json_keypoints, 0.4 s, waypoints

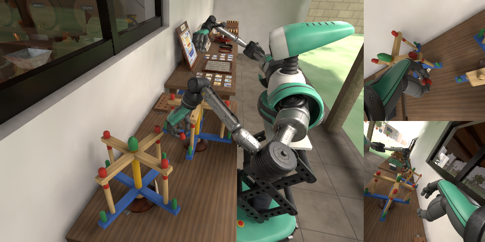R 474 -271 433, 3 48 -88, 31 83 46, 38, tips 15 20 124, 24 74 125, 6 73 125, -10 40 66, -22 39 60. L 450 321 265, -24 -5 -97, -95 -21 25, 15, tips 15 -31 124, 24 -60 125, 6 -63 125, -10 -43 56, -22 -41 51. Base. Camera 317 978 774, 17 -81 -56, -98 -22 2
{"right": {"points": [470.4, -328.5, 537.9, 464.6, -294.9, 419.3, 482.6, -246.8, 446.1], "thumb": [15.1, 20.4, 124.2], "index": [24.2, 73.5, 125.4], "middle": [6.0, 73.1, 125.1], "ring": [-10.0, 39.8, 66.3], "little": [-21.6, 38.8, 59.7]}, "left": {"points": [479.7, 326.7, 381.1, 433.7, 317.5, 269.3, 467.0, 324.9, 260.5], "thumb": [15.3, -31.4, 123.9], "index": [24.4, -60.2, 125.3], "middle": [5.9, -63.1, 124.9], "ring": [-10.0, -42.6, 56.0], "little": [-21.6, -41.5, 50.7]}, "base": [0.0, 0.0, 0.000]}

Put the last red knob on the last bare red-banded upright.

{"right": {"points": [470.2, -328.6, 538.0, 464.4, -295.0, 419.4, 482.4, -247.0, 446.2], "thumb": [15.4, 20.4, 124.1], "index": [24.2, 73.6, 125.4], "middle": [5.7, 72.9, 125.1], "ring": [-10.0, 39.7, 66.2], "little": [-21.4, 38.8, 59.8]}, "left": {"points": [446.4, 235.8, 422.8, 423.0, 236.7, 304.7, 443.3, 232.8, 302.4], "thumb": [17.2, -49.1, 118.0], "index": [22.7, -51.5, 122.3], "middle": [5.7, -54.3, 121.1], "ring": [-10.5, -42.2, 56.6], "little": [-21.2, -41.5, 50.7]}}
